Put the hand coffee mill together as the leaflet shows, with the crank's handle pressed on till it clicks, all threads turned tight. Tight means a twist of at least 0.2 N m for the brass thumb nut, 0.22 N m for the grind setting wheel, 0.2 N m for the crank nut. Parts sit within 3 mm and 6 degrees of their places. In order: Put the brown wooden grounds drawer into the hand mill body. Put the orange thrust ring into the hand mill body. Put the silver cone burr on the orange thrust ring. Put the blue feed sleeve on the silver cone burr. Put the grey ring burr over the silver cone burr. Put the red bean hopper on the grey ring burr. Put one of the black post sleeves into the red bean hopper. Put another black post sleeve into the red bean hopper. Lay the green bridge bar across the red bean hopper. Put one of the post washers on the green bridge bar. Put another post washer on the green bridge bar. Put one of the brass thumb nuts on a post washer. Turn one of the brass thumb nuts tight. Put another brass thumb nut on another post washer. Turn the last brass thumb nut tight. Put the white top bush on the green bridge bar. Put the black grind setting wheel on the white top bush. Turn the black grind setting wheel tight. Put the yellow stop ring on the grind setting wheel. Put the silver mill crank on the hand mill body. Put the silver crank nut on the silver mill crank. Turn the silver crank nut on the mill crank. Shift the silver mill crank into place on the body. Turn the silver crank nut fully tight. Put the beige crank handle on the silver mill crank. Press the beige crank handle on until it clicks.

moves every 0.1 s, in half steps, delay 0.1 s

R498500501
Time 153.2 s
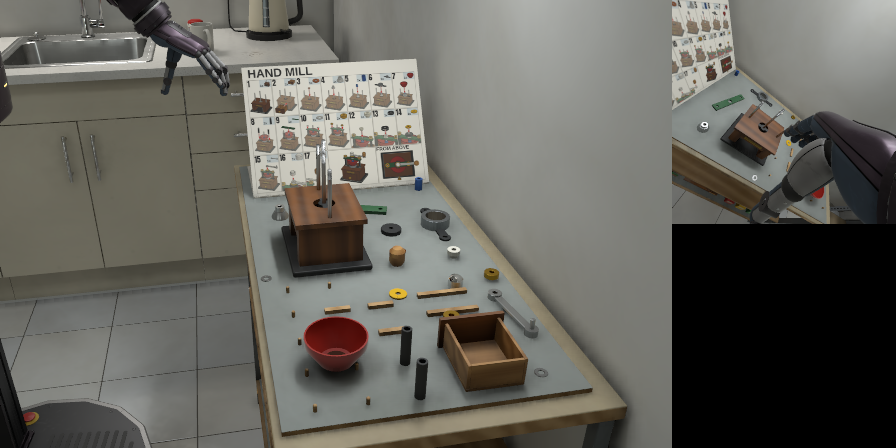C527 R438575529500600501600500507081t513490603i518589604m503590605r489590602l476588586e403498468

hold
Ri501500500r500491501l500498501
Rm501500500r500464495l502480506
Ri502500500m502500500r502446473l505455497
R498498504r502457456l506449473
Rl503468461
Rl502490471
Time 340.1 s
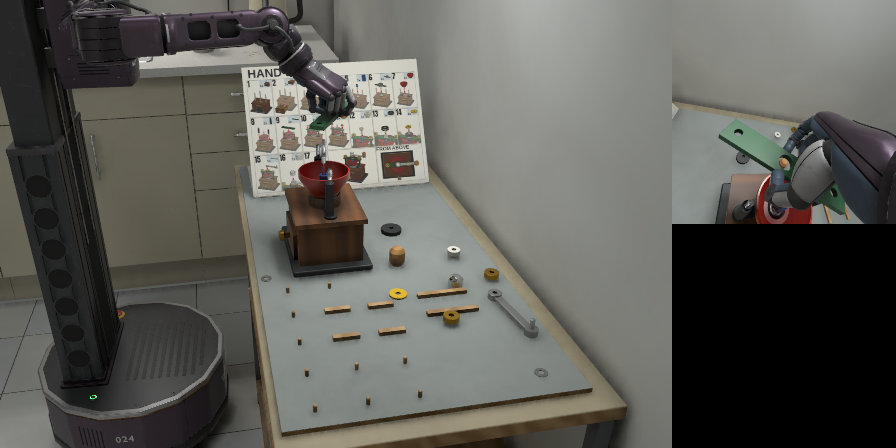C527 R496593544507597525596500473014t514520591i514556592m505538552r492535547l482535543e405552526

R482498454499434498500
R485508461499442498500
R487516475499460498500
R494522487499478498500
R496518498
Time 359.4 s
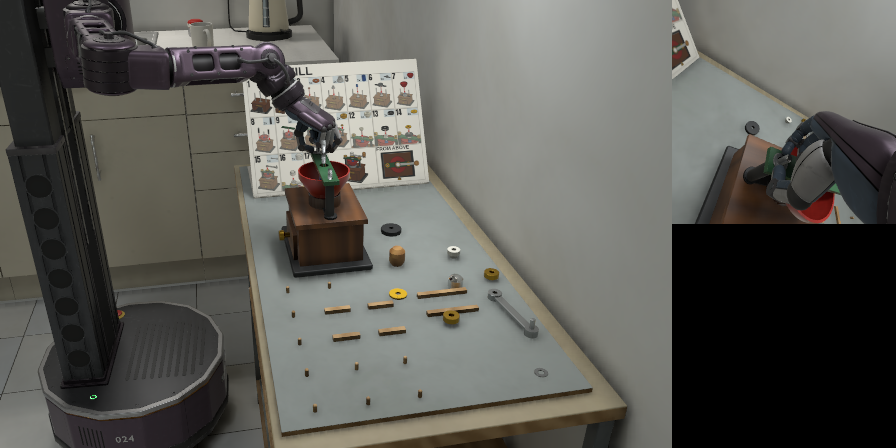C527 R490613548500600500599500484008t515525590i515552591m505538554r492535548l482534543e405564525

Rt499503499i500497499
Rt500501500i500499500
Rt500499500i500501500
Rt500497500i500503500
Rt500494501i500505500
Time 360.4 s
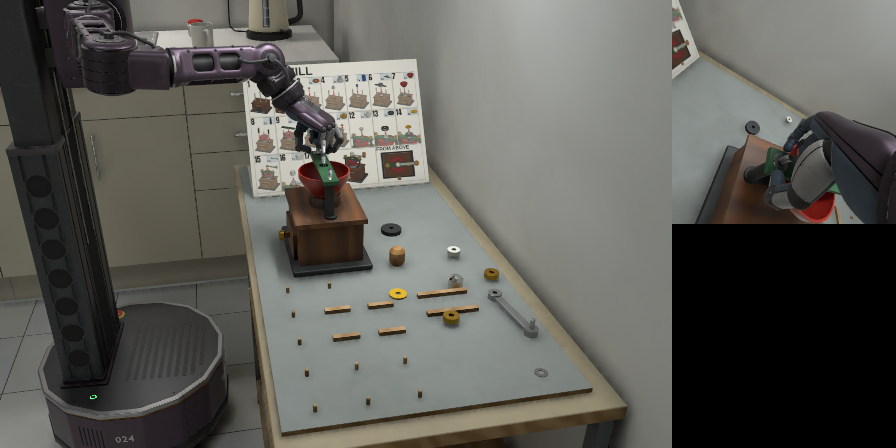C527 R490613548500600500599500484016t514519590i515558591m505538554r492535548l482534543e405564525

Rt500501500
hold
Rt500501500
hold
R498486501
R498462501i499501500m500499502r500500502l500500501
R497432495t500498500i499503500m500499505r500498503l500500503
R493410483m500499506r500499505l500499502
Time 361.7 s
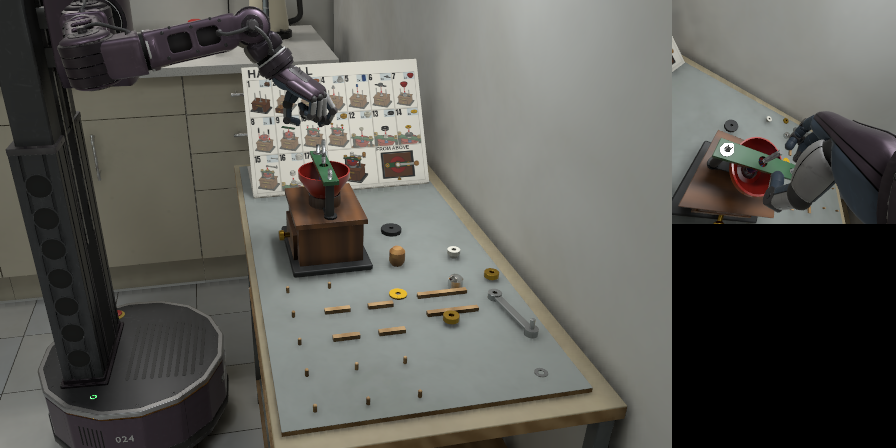C527 R485595533500600500599500485018t514518590i514561591m505537562r492534555l483533548e398561523

R463500394
R467516404l500500501
R471542416500498500500
R479560442
R489558471
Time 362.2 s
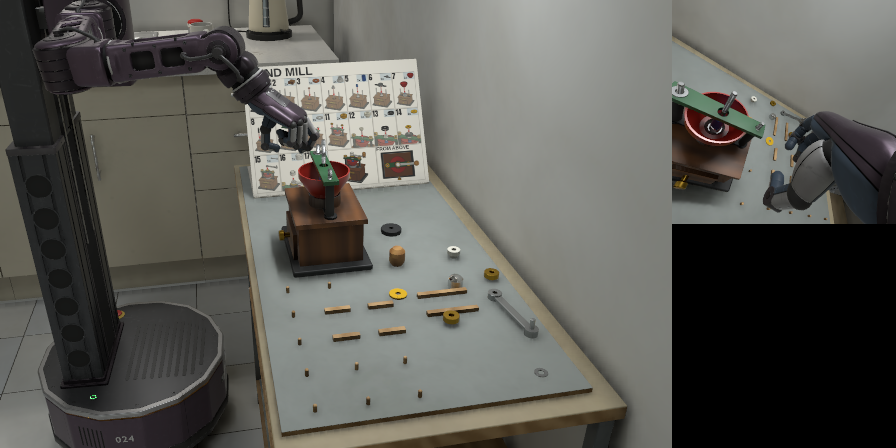C527 R477601508500600501599500486018t514518590i514561591m505537562r492534555l482533550e389562520

R497540492
R498520501
hold
hold
hold
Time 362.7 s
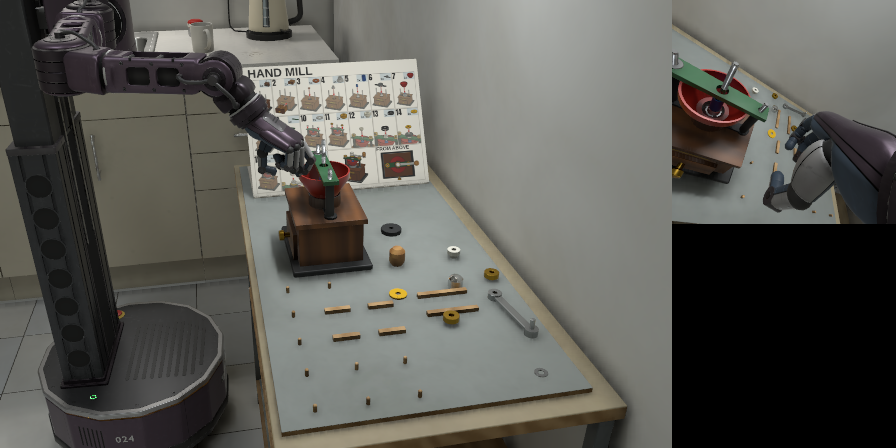C527 R477607506500600501599500486018t514518590i514561591m505537562r492534555l482533550e388562520

hold
B500498501
B499494504
B497488507
R500500500 B496483509
B496478511
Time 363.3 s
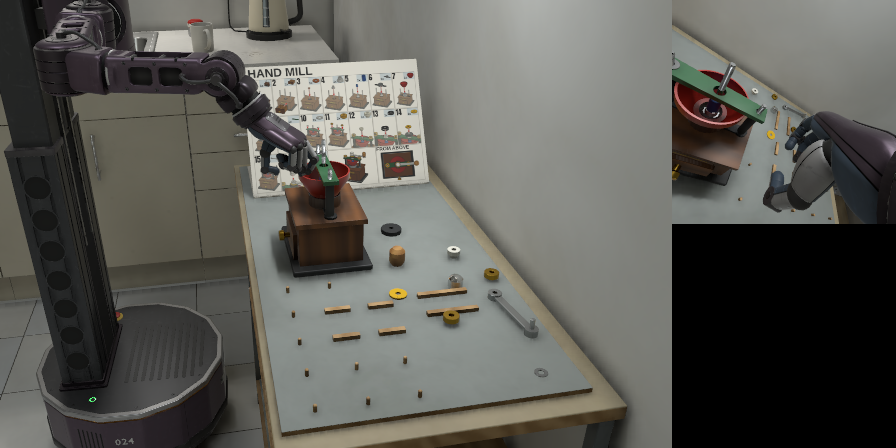C527 R478607505500600500599500487018t514518590i514561591m505537562r492534555l482533550e389562518

B495474514
B494470517
B493466519
B493461521
B492457524
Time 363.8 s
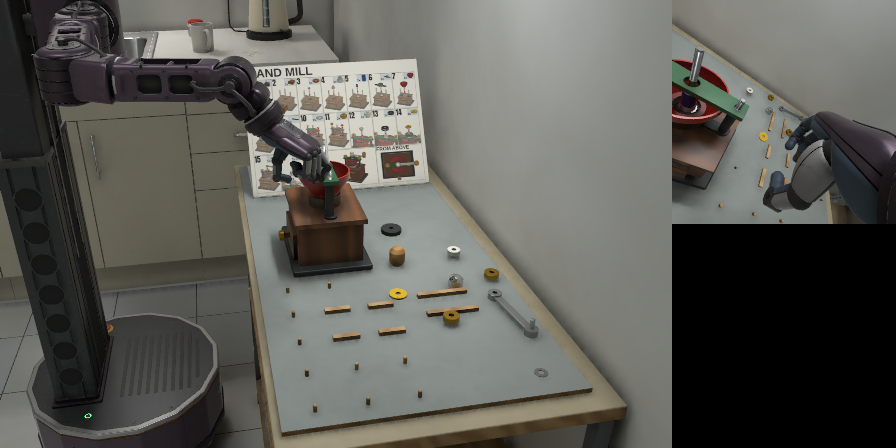C527 R484607497500600500600500493018t514518590i514561591m505537562r492534555l482533550e394562506

B491454526
B491450527
B491448528
B490444530
B489443532
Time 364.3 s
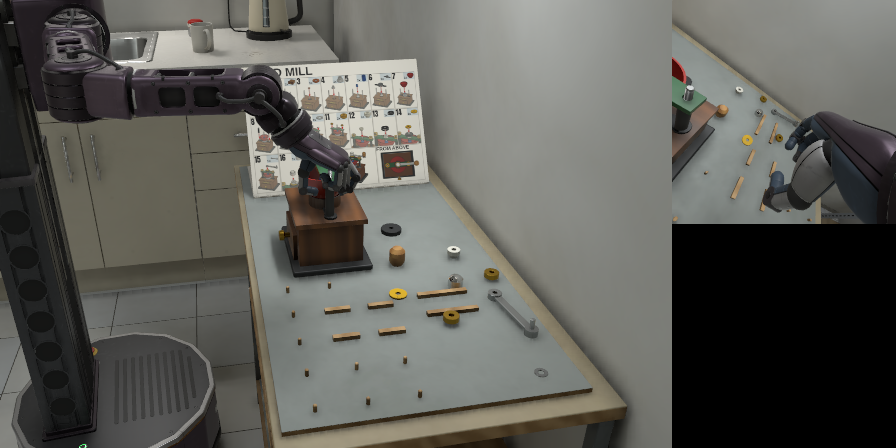C527 R497607483500600501600500504018t514518590i514561591m505537562r492534555l482533550e408562481

B489439534
B489439534
B489437534
B489437535
B489436535
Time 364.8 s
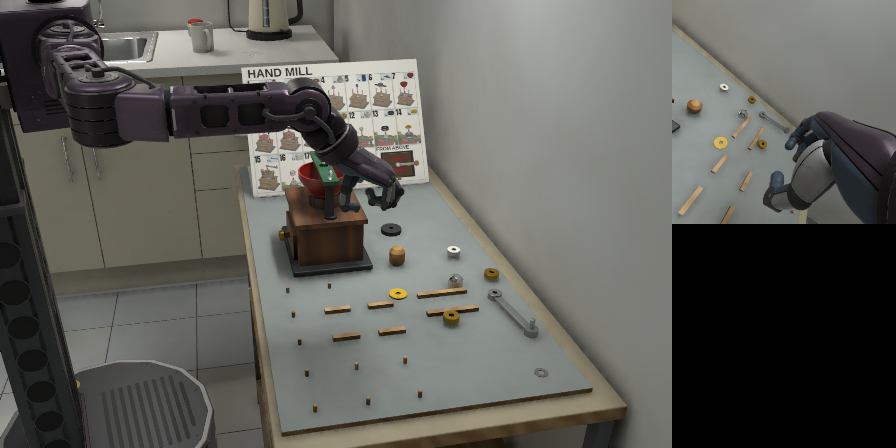C527 R514607470500600501599500516018t514518590i514561591m505537562r492534555l482533550e425562457

B488435536
B488434536
B488435536
B489437534
B489438534
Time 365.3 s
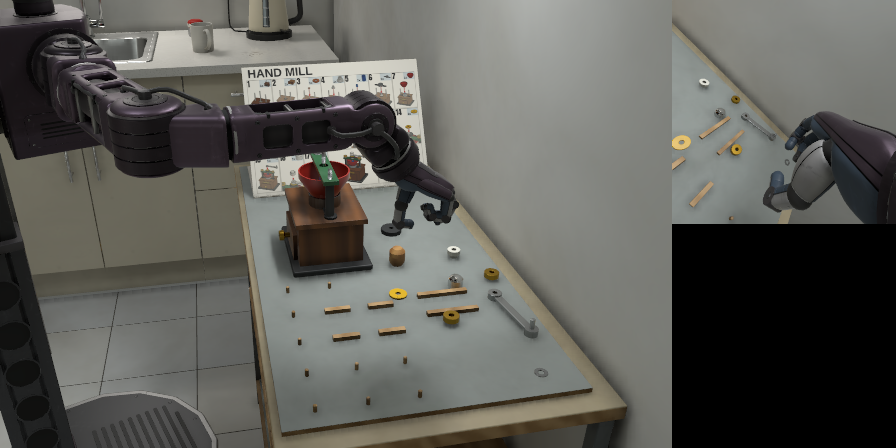C527 R531607459500600501596500527018t514518590i514561591m505537562r492534555l482533550e442562438

B490440533
B490442532
B490445530
B490447529
B490450528
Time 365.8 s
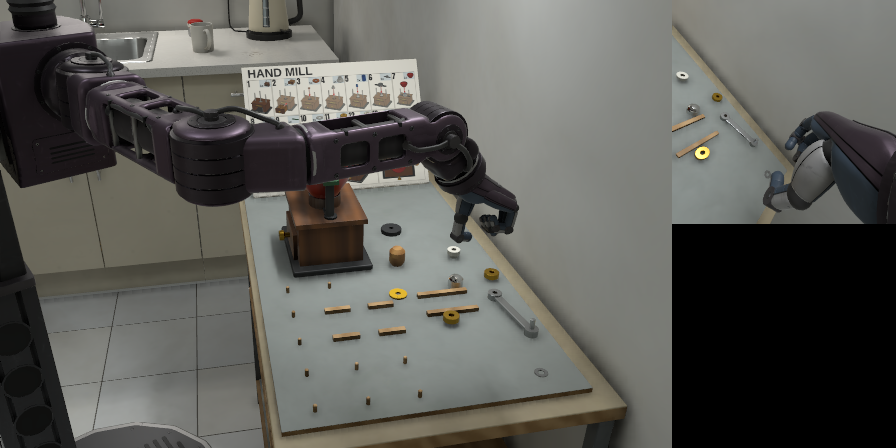C527 R551607450500600500592500539018t514518590i514561591m505537562r492534555l482533550e468562415

B491453526
B492457524
B493461521
B493465519
R498498504499500498500 B494469517
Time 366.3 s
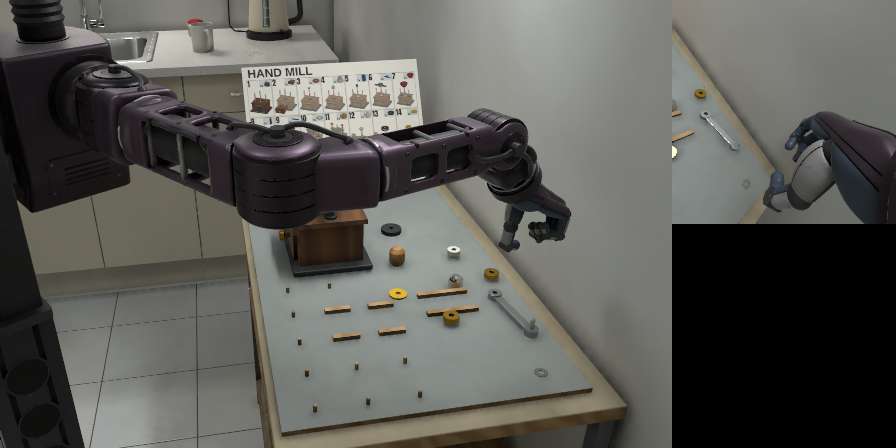C527 R564607445500600500589500546018t514518590i514561591m505537562r492534555l482533550e482562405

B495473515
B496478512
B496483509
B497488507
B498493504
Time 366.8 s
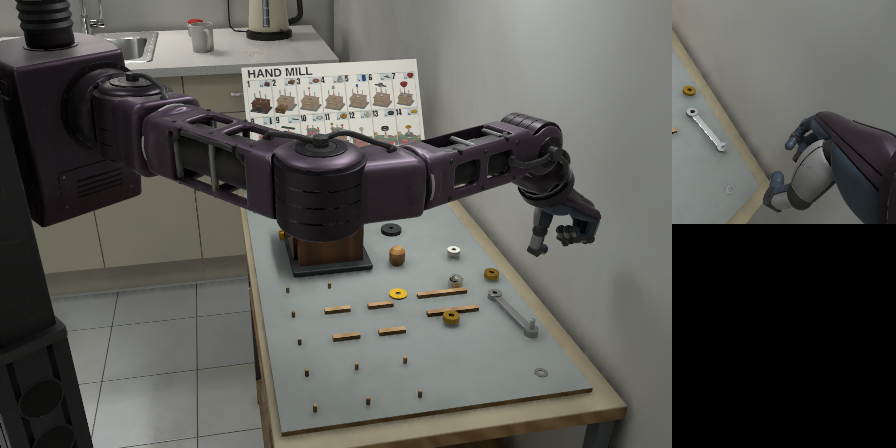C527 R571607443500600500586500550018t514518590i514561591m505537562r492534555l482533550e493562399

hold
hold
R498526501
R500558500
R500592497
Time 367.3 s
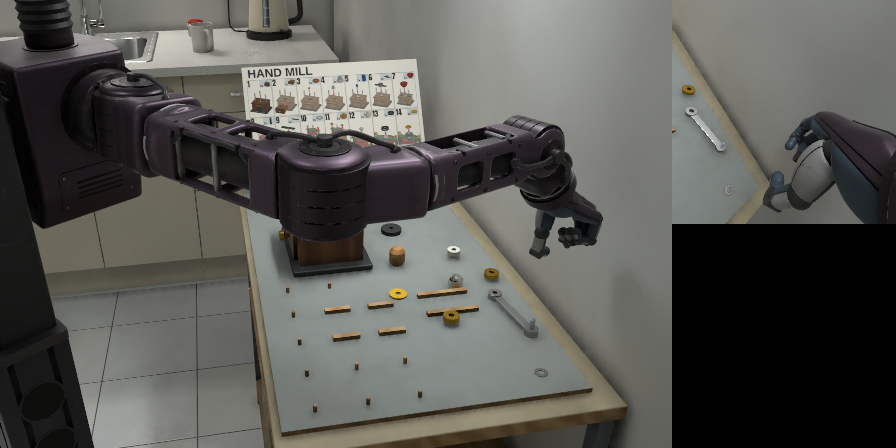C527 R572610443500600500586500551018t514518590i514561591m505537562r492534555l482533550e494562398

R502608496
R500618497
R500622497
R500620497
R500614497
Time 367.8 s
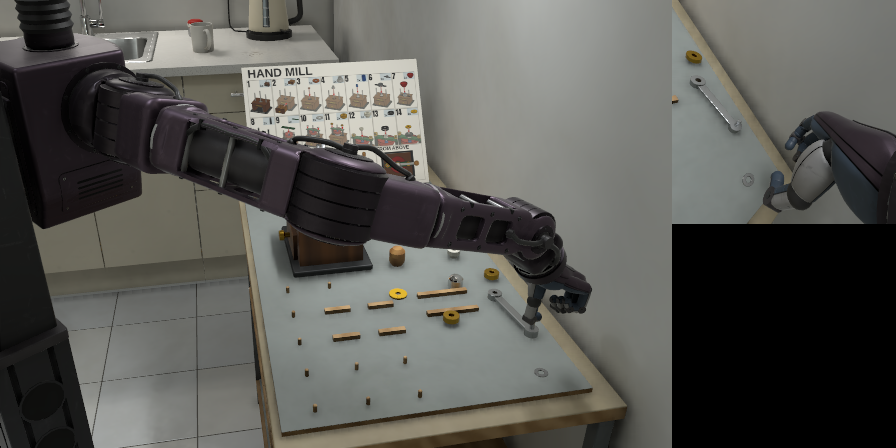C527 R573637442500600500586500551018t514518590i514561591m505537562r492534555l482533550e497566402

R499592498
R499566498
R500532500
R498512501
hold
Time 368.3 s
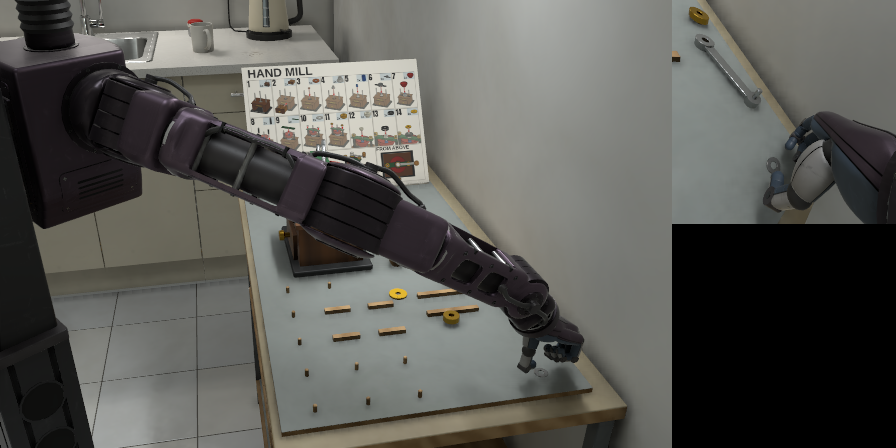C527 R573654441500600500586500551018t514518590i514561591m505537562r492534555l482533550e501574409

hold
hold
hold
R497496502
R498496504
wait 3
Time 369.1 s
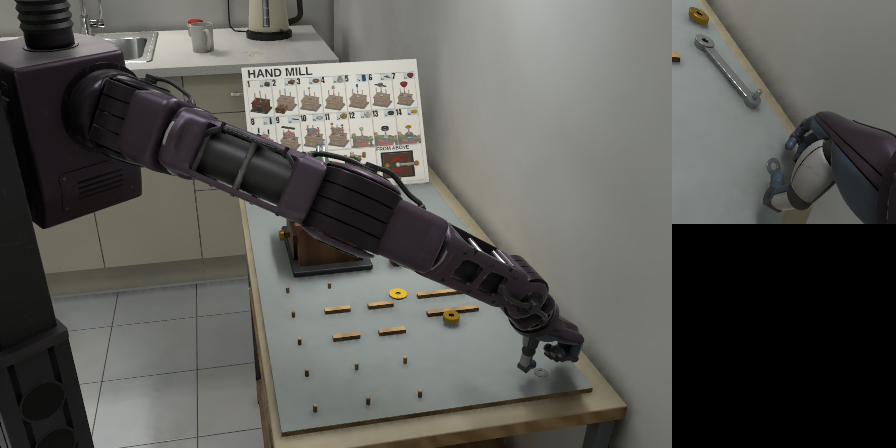C527 R573654441500600500586500551018t514518590i514561591m505537562r492534555l482533550e501574410

hold
R498502501
R498506501
R498510501
R498512501
R498512501
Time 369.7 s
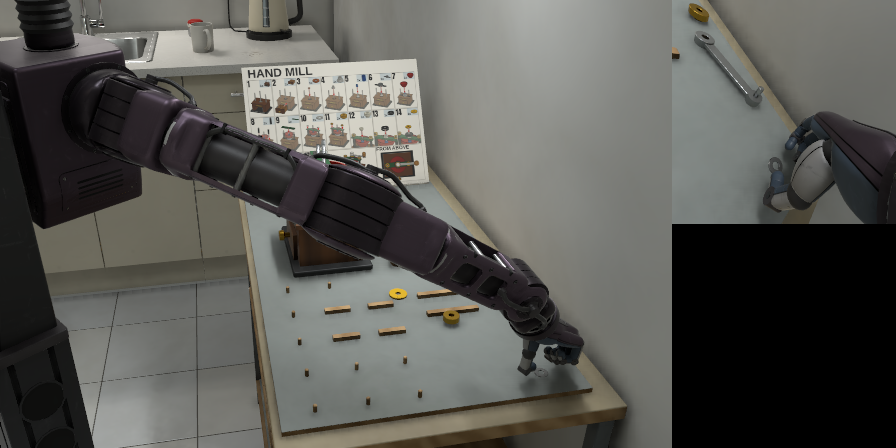C527 R574656441500600500586500551018t514518590i514561591m505537562r492534555l482533550e502575411

R498512501
R498510501
R498510501
R498508501
hold
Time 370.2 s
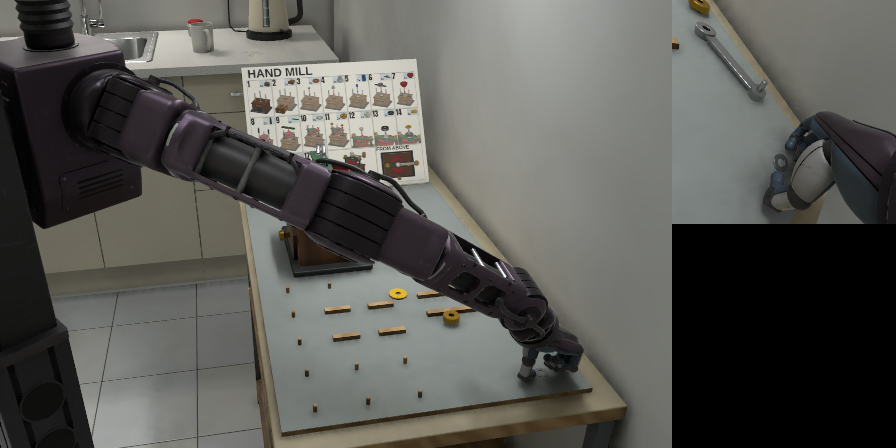C527 R574659441500600500586500551018t514518590i514561591m505537562r492534555l482533550e502577412

R497498502i499500501
hold
hold
Ri500500501
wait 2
Rt500505501i500496501
hold
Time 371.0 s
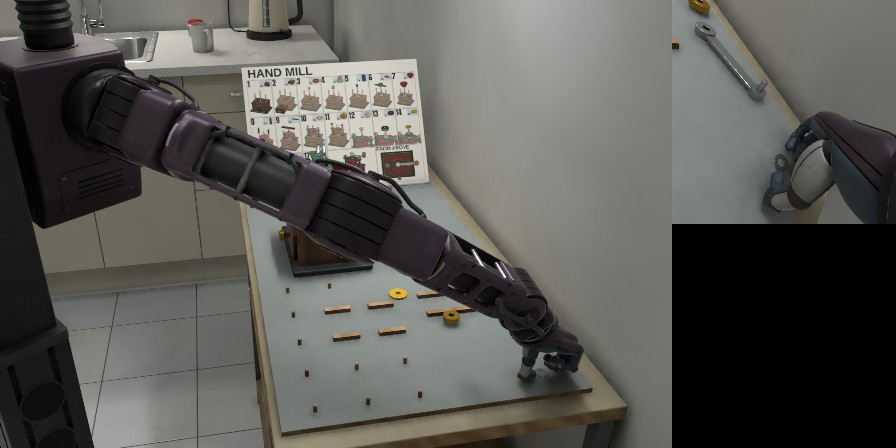C527 R574658441500600500586500551018t514518590i514560591m505537562r492534555l482533550e502578412

Rt500504500i500495500
Rt500502500i501495500
R496500501t500502500i501495500
Ri500495500
Rt500497500i501495500
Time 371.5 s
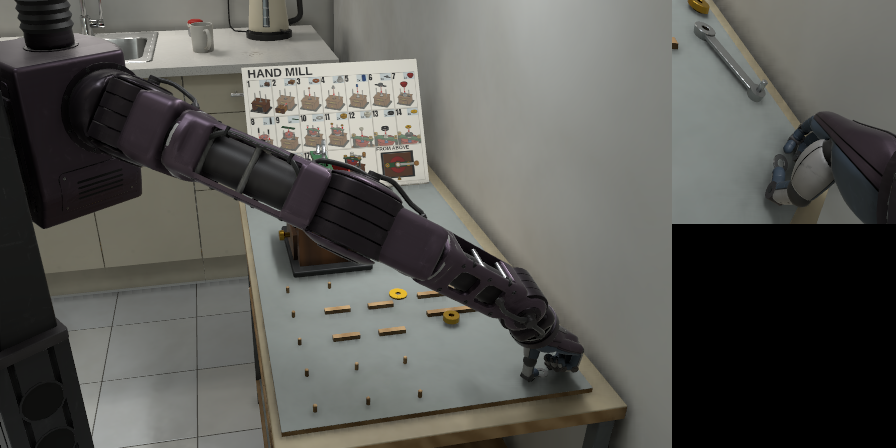C527 R574658441500600500586500551010t514523591i515555592m505537562r492534555l482533550e502577412

Ri501495500
Ri501495500
Ri500495500
Rt500499500i500495500
Rt500502499i500499499
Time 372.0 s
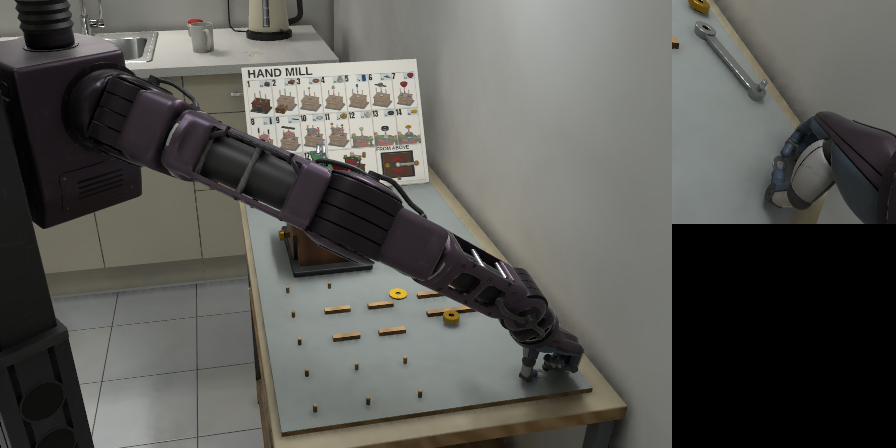C527 R574658441500600500586500551010t514520591i516549592m505537562r492534555l482533550e502577412

Rt500506498i500498498m500500498r499500499l500500499
Rm500500497r500500497l500500498
Ri501496498l501500498
Rt500503498m500500497l501500498
Rt500502498r500500498l501500498
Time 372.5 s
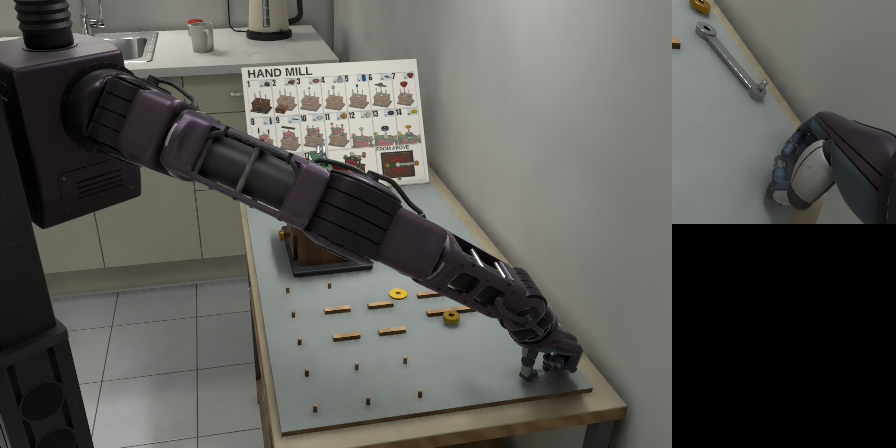C527 R574658441500600500586500551008t514523591i515551592m505537559r492534552l483533548e502577412

Rm500500497r500500498l500500498
hold
Rm500500497r500501498l500501498
R498480504
R496454505
R479434522500496500500
R451430549500488500500m500501500r499501499l500501499
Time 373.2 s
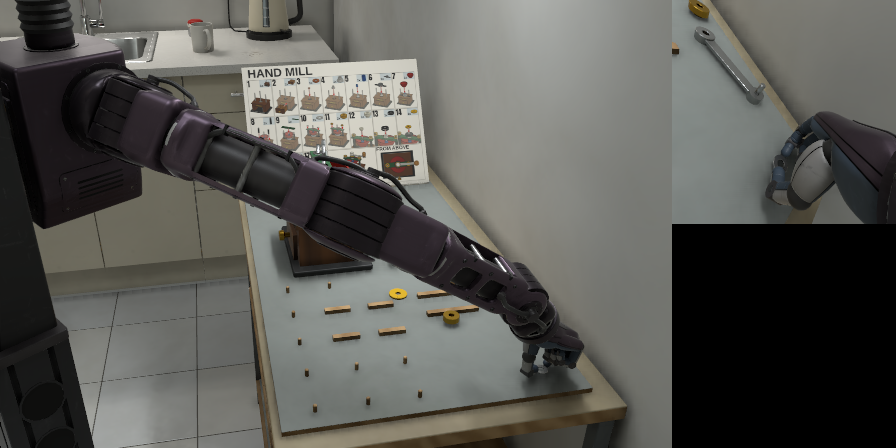C527 R574654441500600500586500551008t515523591i515550592m505537554r492534549l483534545e501573408

R428434572500482500500
R418440582500480500500
R417444584500480500500
R417448584501478502500
R416446585501478502500
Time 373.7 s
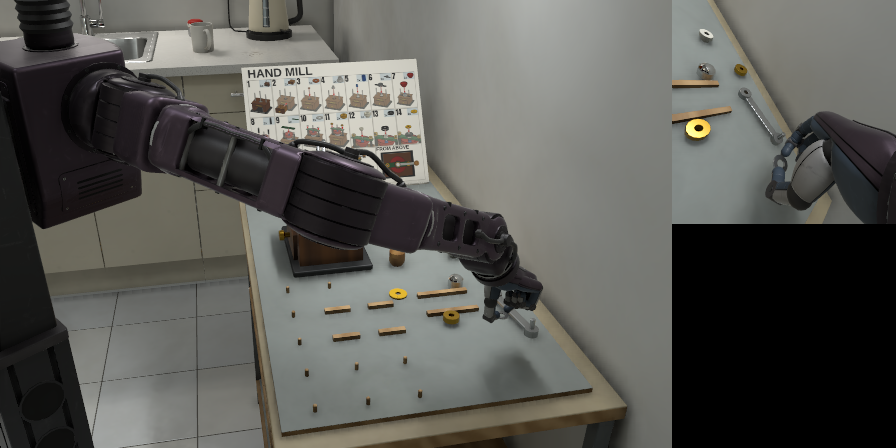C527 R559640456501600500579500561009t515523591i515550592m505538554r491535548l482535544e496567401

R416448585501478502500
R416448585498478501500
R416448585500478500500
R416448585500478500500
R419448583501478502500
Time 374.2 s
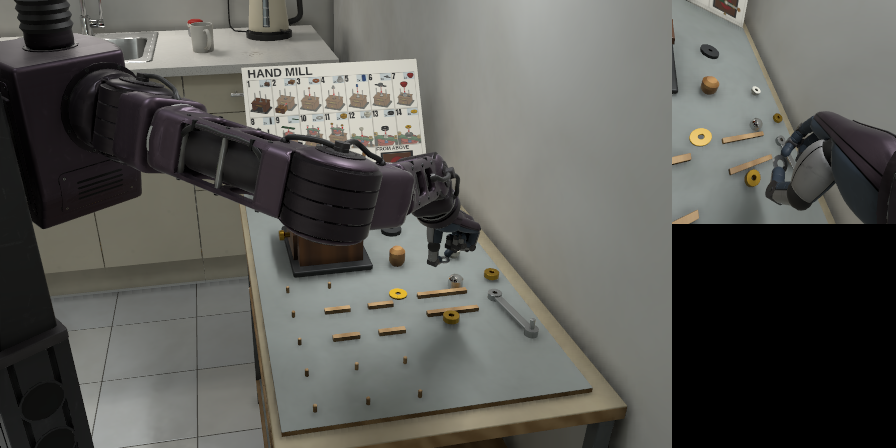C527 R539627476501600500566500575009t515523591i515550592m505538554r491535548l482535544e496565400

R417448584500478503500
R417448584500478503500
R417448584500480500500e534500549
R419448583500480500500e536494555
R417446584500478500500
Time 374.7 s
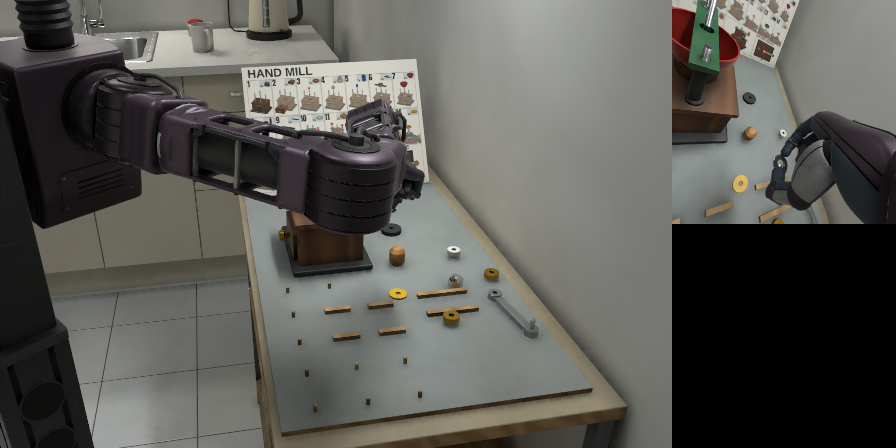C527 R517614497500600500551500586009t515523591i515550592m505538554r491535548l482535544e503565412

R417448584500478500500
R419450583500478500500
R421454579500480500500
R437478561501484502500
R464508535
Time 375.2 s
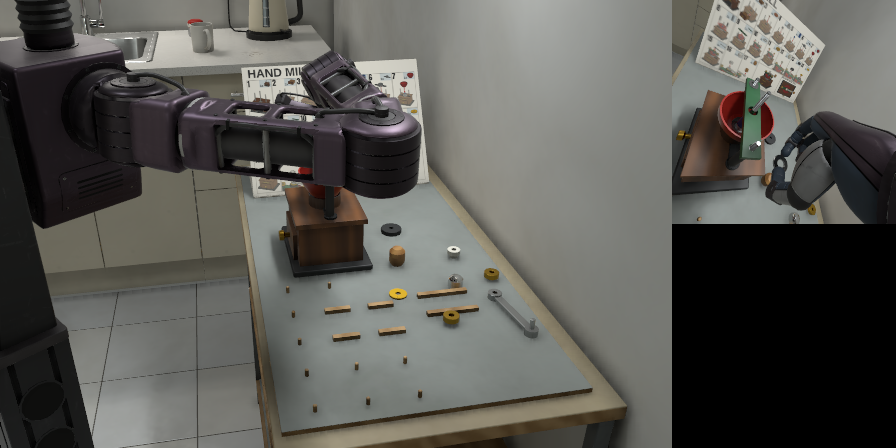C527 R500603514501600500537500593009t515523591i515550592m505538554r491535548l482535544e510564428

R486522512
R497514502500498500500
hold
hold
hold
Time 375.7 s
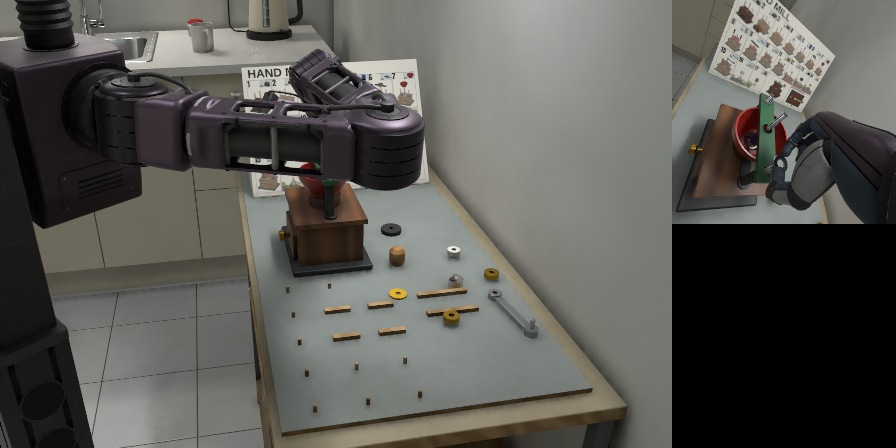C527 R495605519500600500533500594009t515523591i515550592m505538554r491535548l482535544e511565434

R497500500t499502498
R497502500
R498506501
R501508502
R501510502
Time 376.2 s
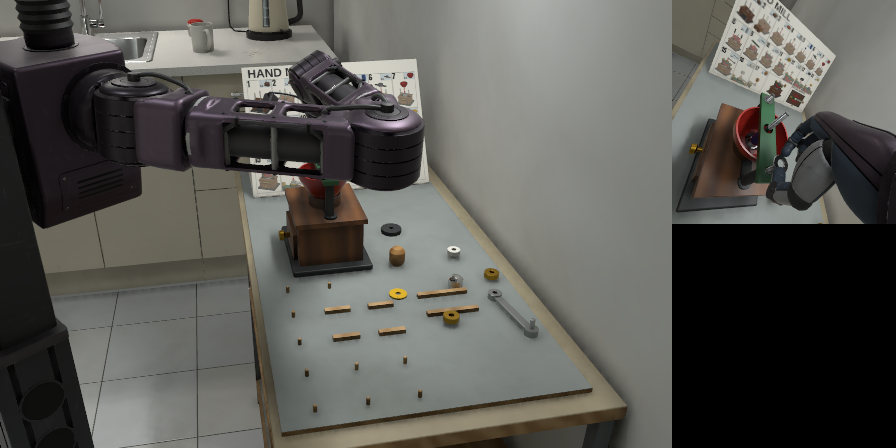C527 R495606519500600500533500594009t514523591i515551592m505538554r491535548l482535544e511565434

R501510502
R501510502
hold
R498506501e499496498
R497506500
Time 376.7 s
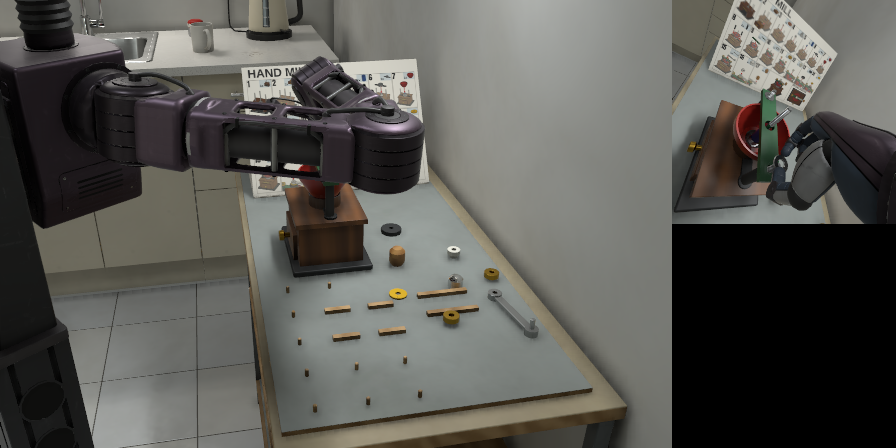C527 R496608519500600500533500594009t514523591i515551592m505538554r491535548l482535544e511567433

R497508500
R497510500
R498510501
R498510501
R498510501
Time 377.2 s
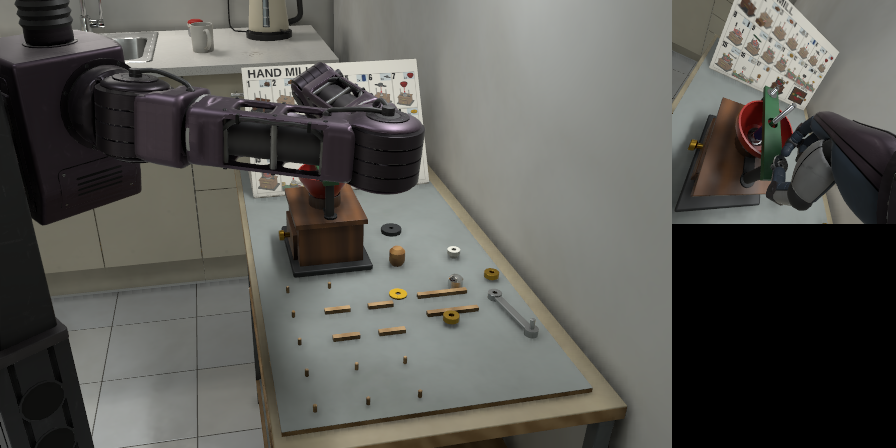C527 R496610519500600500533500594009t514523591i515551592m505538554r491535548l482535544e511567433

R497512502
R497512502
R497510500
R497506500t500500499
Ri501496498m500500501r500500501l500500501
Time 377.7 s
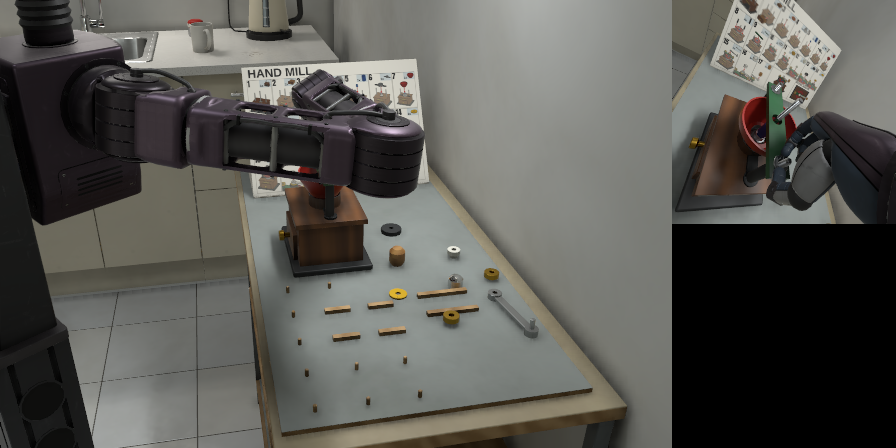C527 R496613519500600500533500594009t514523591i515550592m505538554r491535548l482535544e511568433

Rm500499502
Rt500501500r500500502l500499502
Ri500496498
hold
hold
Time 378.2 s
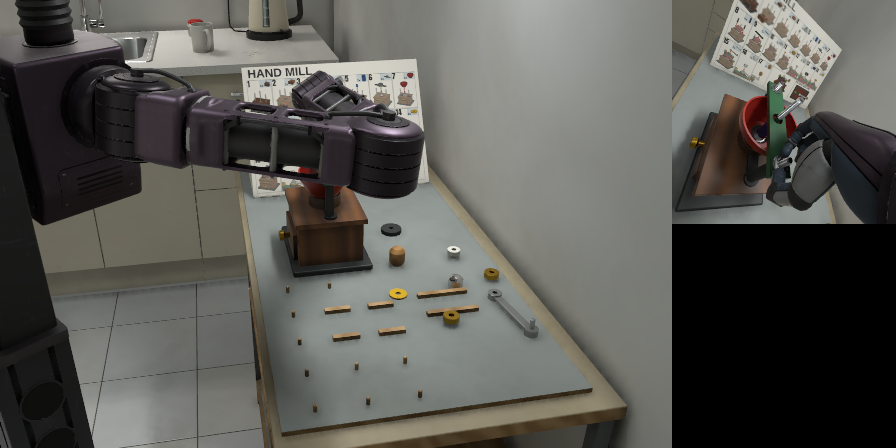C527 R496613519500600500533500594008t513522591i515550592m505537556r491535550l482534546e511568433

R497500500
hold
hold
Ri500497499
Rt500500499i500499500
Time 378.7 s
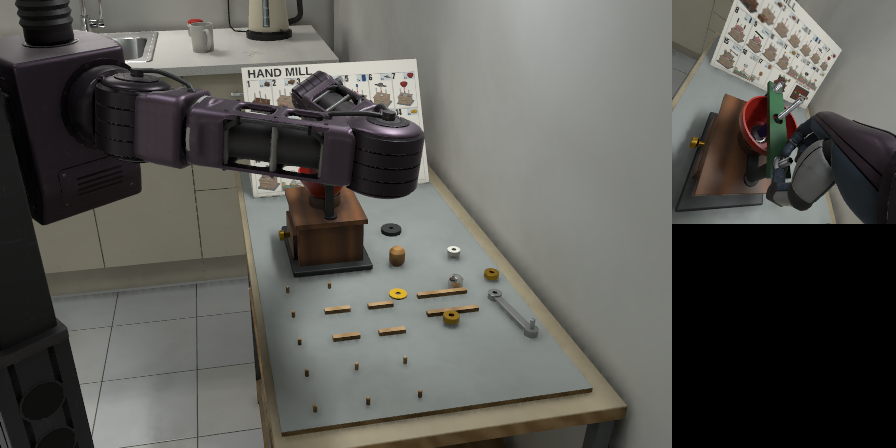C527 R496613519500600500533500594008t513522591i515550592m505537556r491535550l482534546e511568433

Rt500498500i500502500
Rt500496501i500504500
Rt499495500i499508499m500500501
Rt500499500i499507500m500500503r500499502l500500501
Ri499505500m500500504r500498503
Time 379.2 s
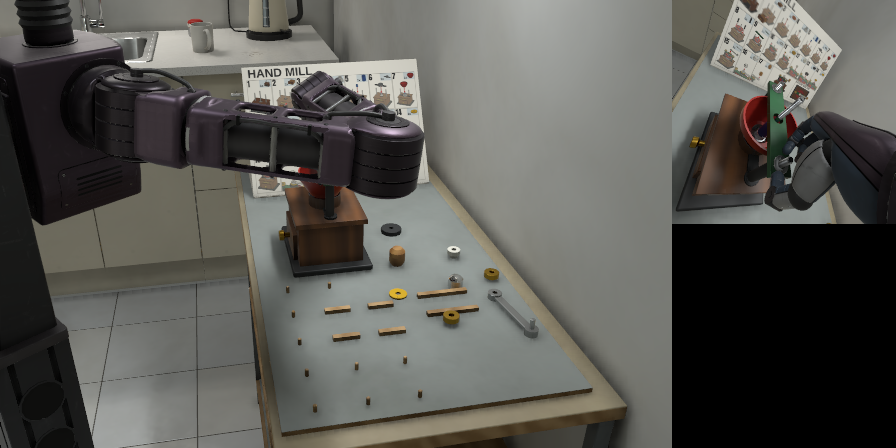C527 R496613519500600500533500594016t513518591i514557591m505537557r491535551l482534546e511568433

Rt501502499m500500504l500500501
Rm500500503r500499502l500500501
Rr500500502l500500501
Rm500500501l500500501
Rl500500501
Rl501499502
Rl501500501
R497490500
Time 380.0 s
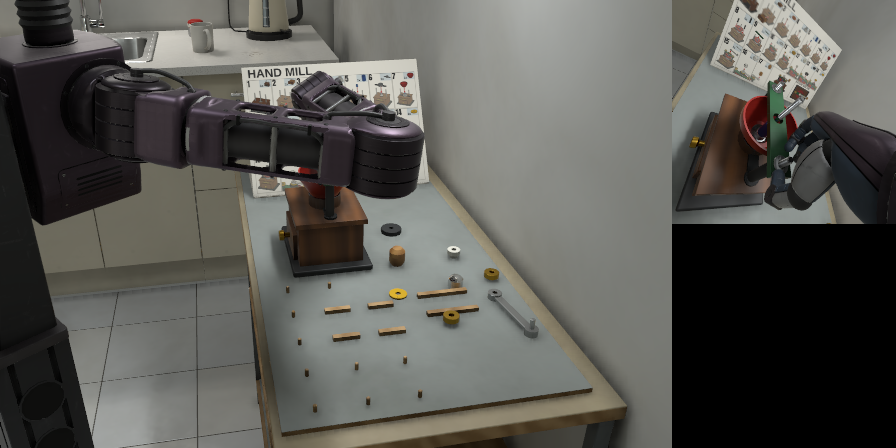C527 R496613519500600500533500594015t514520590i514559592m505536562r492533555l482533549e511568433

R497476500l500500501
R498468501
R497468502
R498478501
R497488500
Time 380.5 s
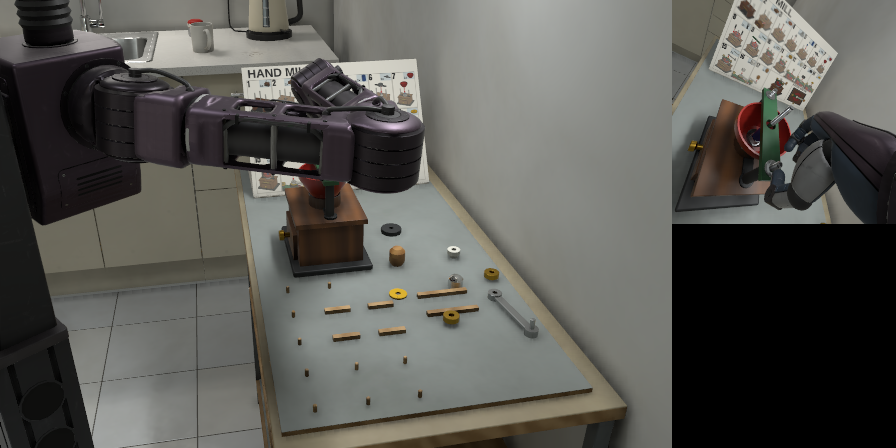C527 R496607519500600500533500594015t514520590i514559592m505536562r492533555l482533550e511566433

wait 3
Rt500500501i500500501
Rt500497505i500505506m500500506
Rt500488512i501515512m499504522
Rt500477513i502524512m499530539
Rt501474507i504524505m497550535
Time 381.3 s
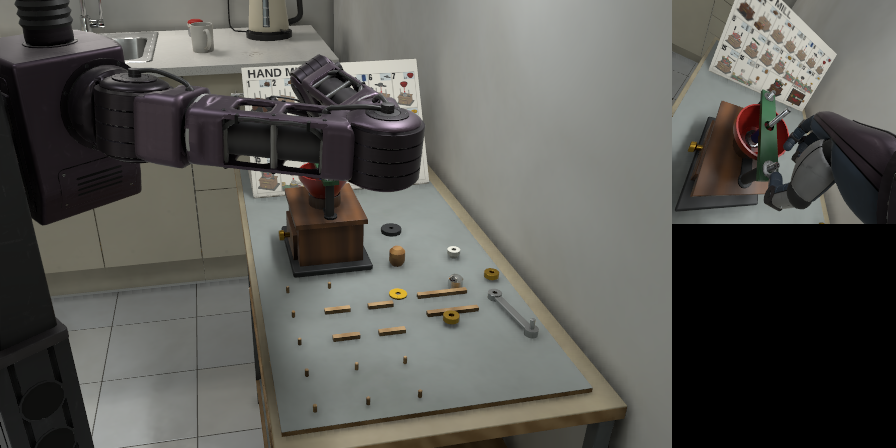C527 R496607519500600500533500594022t514516596i514565599m506536570r492533555l482533550e511566433

Rt499482501i505513500m500542519
Ri504505499m503528504
hold
Rt499498500
hold
